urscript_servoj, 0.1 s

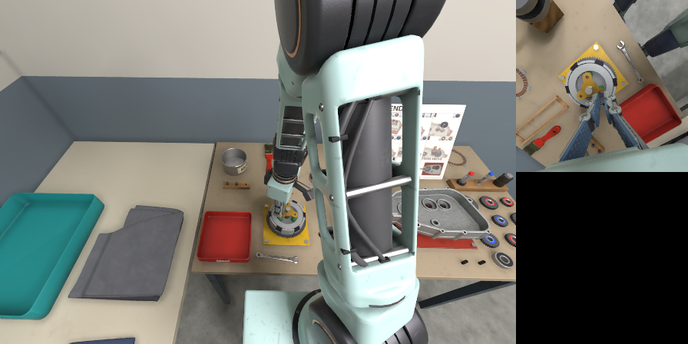R joints -29 25 -18 135 20 23 109, 360 76 120, 0 0 -100, -91 41 0, 10. Torso joints 402. Base. Camera -3 136 753, 63 1 -77, 2 -100 0
servoj([-0.5073, 0.4323, -0.3114, 2.3482, 0.3440, 0.3958, 1.8959])
rq_move(237)
set_torso([0.402])
set_base([0.000, 0.000, 0.0000])

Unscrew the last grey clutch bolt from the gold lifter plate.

servoj([-0.4169, 0.4191, -0.2119, 2.3557, 0.2412, 0.3818, 1.5977])
rq_move(240)
set_base([0.000, 0.000, -0.0003])
